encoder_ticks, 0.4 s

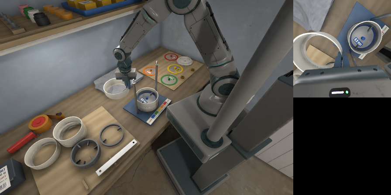R joints -50 31 -7 109 6 41 70, 402 338 191, -1 0 -100, -51 -86 1, 2. Torso joints 595. Base. Camera -195 511 736, 62 -30 -73, -47 -88 -3
1479,2396,1968,3285,2116,2520,2842,2,595,0,0,2048

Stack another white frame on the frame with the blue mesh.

1545,2266,1949,3416,2101,2521,2762,0,595,0,0,2048
